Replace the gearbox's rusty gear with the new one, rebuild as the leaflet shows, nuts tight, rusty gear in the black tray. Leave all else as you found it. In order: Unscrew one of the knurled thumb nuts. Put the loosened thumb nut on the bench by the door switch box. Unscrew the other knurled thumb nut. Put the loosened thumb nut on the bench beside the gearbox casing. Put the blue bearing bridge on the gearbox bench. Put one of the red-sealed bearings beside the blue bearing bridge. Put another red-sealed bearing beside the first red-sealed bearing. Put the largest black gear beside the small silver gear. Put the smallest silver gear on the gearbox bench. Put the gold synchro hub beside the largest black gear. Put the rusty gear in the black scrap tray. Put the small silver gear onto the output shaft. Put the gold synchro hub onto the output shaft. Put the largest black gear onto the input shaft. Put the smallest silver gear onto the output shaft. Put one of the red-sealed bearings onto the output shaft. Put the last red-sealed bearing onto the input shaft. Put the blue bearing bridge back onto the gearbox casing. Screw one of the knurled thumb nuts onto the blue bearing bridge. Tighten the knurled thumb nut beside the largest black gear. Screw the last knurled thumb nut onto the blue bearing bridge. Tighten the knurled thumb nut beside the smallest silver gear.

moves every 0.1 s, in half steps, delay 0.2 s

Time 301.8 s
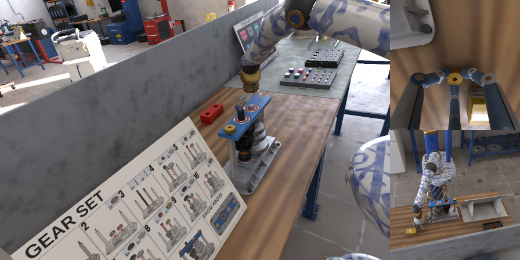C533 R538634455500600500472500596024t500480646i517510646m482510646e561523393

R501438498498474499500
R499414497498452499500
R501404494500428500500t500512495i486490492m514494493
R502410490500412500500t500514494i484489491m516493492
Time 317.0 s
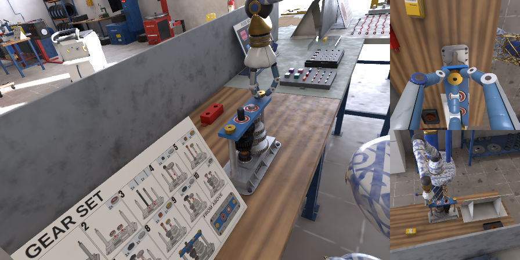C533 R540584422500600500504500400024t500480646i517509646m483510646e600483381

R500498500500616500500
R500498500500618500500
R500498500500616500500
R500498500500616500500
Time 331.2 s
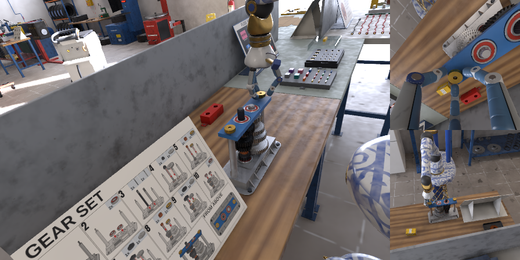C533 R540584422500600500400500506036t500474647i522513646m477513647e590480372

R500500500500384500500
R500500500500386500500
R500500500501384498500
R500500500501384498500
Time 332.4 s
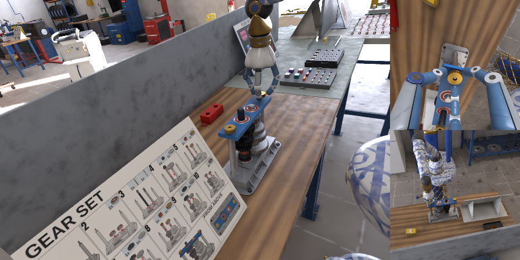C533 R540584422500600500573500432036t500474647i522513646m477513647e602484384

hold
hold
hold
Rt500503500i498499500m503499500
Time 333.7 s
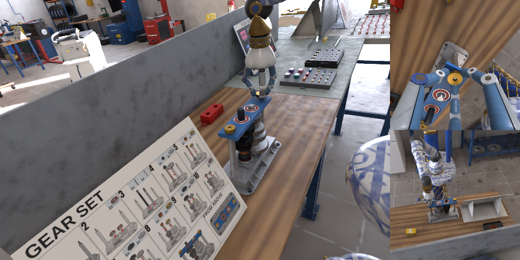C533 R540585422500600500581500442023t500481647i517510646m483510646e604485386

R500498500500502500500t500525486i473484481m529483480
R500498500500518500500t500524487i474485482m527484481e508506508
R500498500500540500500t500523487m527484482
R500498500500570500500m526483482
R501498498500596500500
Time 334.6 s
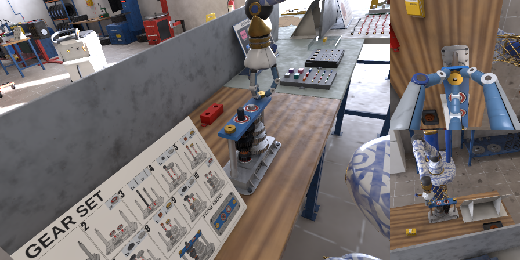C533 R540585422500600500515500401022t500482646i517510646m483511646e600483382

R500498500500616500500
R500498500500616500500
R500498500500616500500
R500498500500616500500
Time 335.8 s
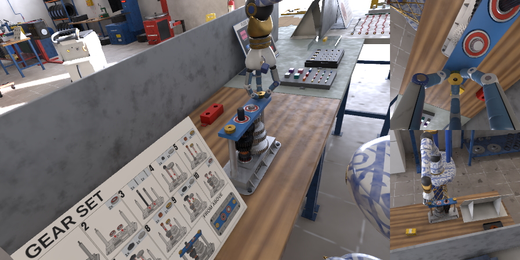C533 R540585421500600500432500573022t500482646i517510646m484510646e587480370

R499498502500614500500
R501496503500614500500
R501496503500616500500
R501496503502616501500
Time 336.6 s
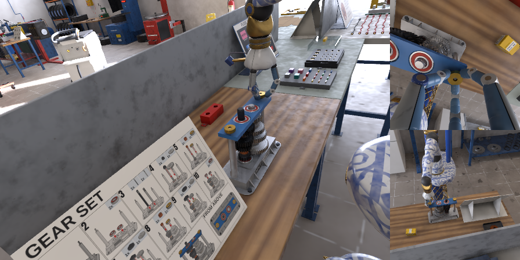C533 R540585422499600500581501559022t500482646i517510646m483510646e580481364

R502496501502576501500
R502496501500556500500
R502496501500544500500t500528483i467482474m532478475e498500499
R502496501500542500500t500524487i472485480m527481481
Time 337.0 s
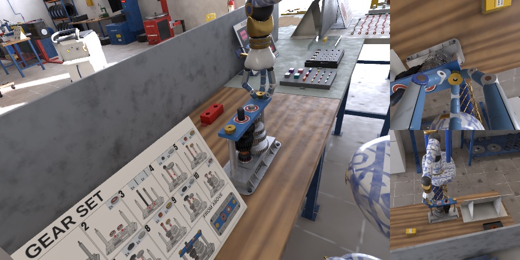C533 R540585422499600500600501499022t500482646i516510646m483510646e577481362

R502496501500542500500t500523488i473486482m526481482
R502496501500542500500t500524487i472485481m527481481
R502496501500542500500t500527485i469483477m530479477
R502496501500542500500t500530482i466482473m533478473
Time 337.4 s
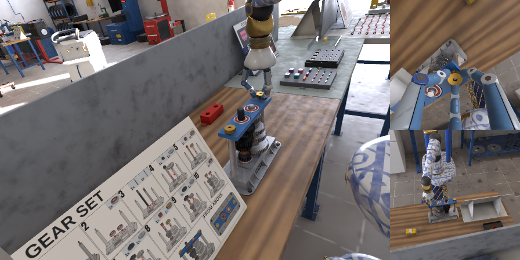C533 R540585422499600500595501468022t500482647i517510646m483510646e576482362

R502496501500540500500t500531481i465481471m535477471
R502496501500542500500m534476471
R502496501501542498500i464482471
R502496501501540498500
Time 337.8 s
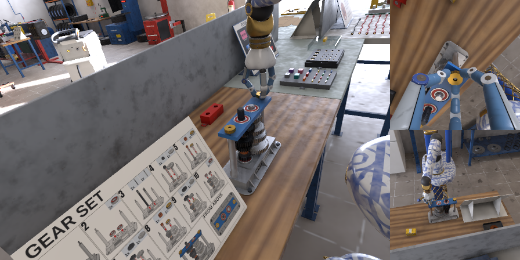C533 R540585422499600500581501442022t500482646i517509646m484511646e574482360

R502496501500530500500
R502496501500520500500i462485471m531473472
R502496501500516500500
R502496501500516500500
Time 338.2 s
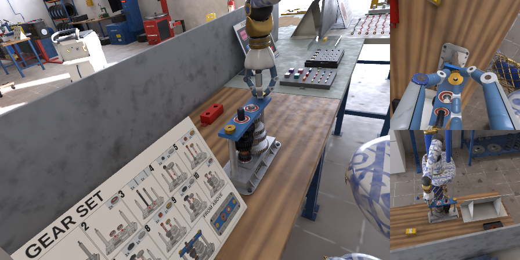C533 R540585422499600500565500424022t500482647i519507646m486513646e573483359

R504496502500516500500m530472472e489502491
R502496501500514500500i461487471m529471472
R500500500500494500500e507498505
Ri460487470m529470472
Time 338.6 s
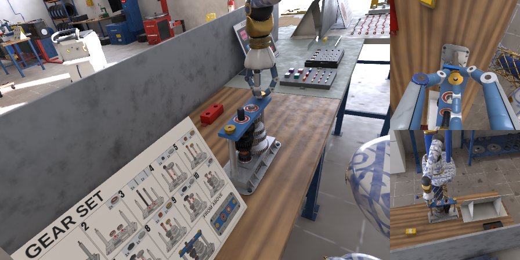C533 R540585422499600500556500417022t500482647i519507646m486513646e571483358

hold
hold
hold
R500498500t500517492i478491488m518486489
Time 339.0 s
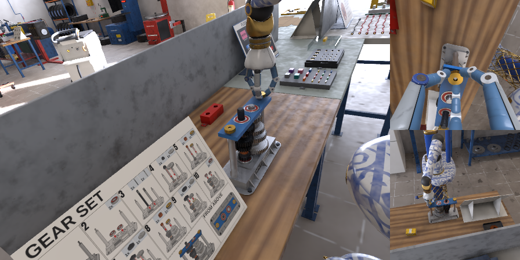C533 R540586422499600500560500420022t500482646i518508646m485512646e573483359

R500496500t500501500i499500500m501500500
Rt500499500i500501500m499500500
R502494501t500498500i500501500m498500500
R502484501t500498499i500501499m498499499
R500470500t500498499i501501499m498500499
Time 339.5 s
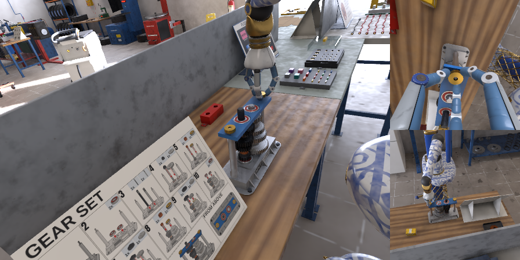C533 R540585422499600500559500420027t500480647i521509647m484514647e573482359

R501446498t500493499i506505499m493502499
R501424498t500493500i505504500m493502500
R500412500m495501500
R500416500i501502501
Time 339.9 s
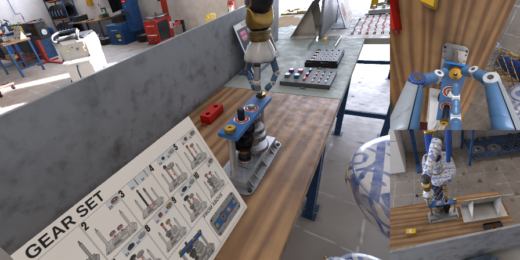C533 R540577422499600500559501419035t500475646i523511646m479514646e577479356

R500438500
R500460500
R500480500
R500494500
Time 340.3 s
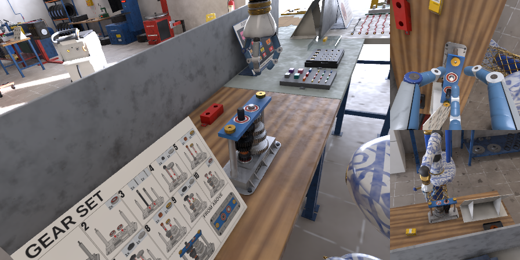C533 R540561422499600500559501419041t500471646i525514646m476515646e580477354

hold
hold
hold
hold
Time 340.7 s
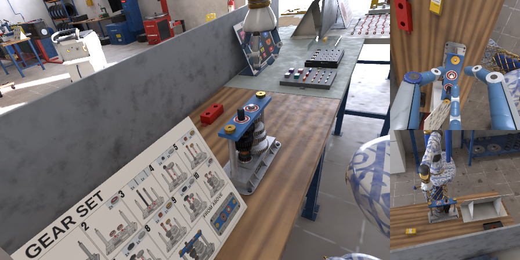C533 R540560422499600500559500419041t500471646i525514647m476515646e580477354

hold
hold
hold
hold
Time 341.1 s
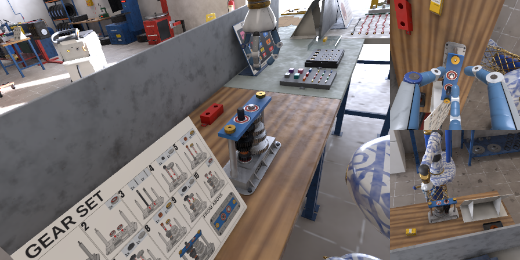C533 R540560422499600500559500419041t500471646i525514647m476515646e580477354

hold
hold
hold
hold
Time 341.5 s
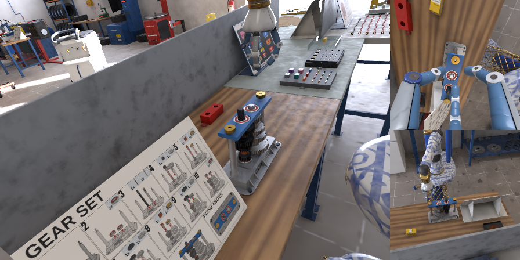C533 R540560422499600500559500419041t500471646i525514647m476515646e580477354

done
